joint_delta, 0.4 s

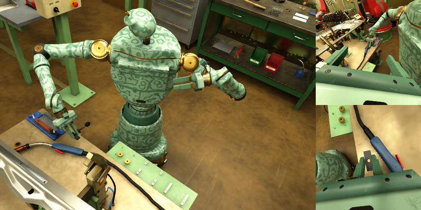R joints 62 86 -77 117 -94 40 -50, 444 -324 759, 31 49 -82, 85 -52 1, 20. L joints 48 66 3 135 -68 74 -69, 363 166 1129, 10 -95 -29, -91 3 -41, 110. Torso joints 207. Base. Camera 1219 66 1824, -71 3 -70, -7 99 11

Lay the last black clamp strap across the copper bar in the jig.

R465620474424791510141480 L500500500500500500500500 B500500500
